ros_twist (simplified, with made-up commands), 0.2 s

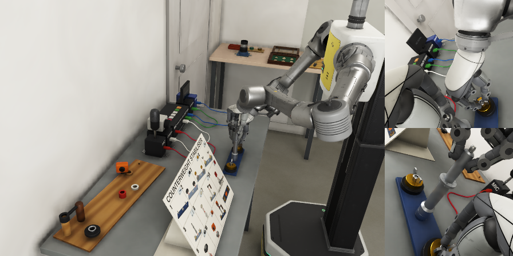R 477 163 870, 0 1 -100, 84 55 1, 2, tips 16 36 134, 20 60 135, 7 48 68, -11 47 61. L 485 239 981, 0 0 -100, -48 88 0, 1, tips 16 -38 134, 17 -62 135, 7 -47 75, -11 -43 67. Base. Camera 497 1581 1703, 12 -87 -48, -99 -15 3

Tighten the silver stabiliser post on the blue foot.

right_twist: {linear: {x: 0.000, y: 0.000, z: 0.000}, angular: {x: 0.00, y: 0.00, z: 0.00}}
right_gripper: {position: 0.000}
right_thumb: {thumb_x: 0.000, thumb_y: 0.000, thumb_z: 0.000}
right_index: {index_x: 0.000, index_y: 0.000, index_z: 0.000}
right_middle: {middle_x: 0.000, middle_y: 0.000, middle_z: 0.000}
right_ring: {ring_x: 0.000, ring_y: 0.000, ring_z: 0.000}
left_twist: {linear: {x: -0.002, y: 0.004, z: -0.005}, angular: {x: 0.00, y: 0.00, z: -0.98}}
left_gripper: {position: 0.000}
left_thumb: {thumb_x: -0.009, thumb_y: 0.058, thumb_z: 0.039}
left_index: {index_x: -0.014, index_y: -0.054, index_z: 0.042}
left_middle: {middle_x: 0.000, middle_y: -0.001, middle_z: -0.008}
left_ring: {ring_x: 0.000, ring_y: 0.000, ring_z: -0.009}
cmd_vel: {linear: {x: 0.000, y: 0.000}, angular: {z: 0.00}}
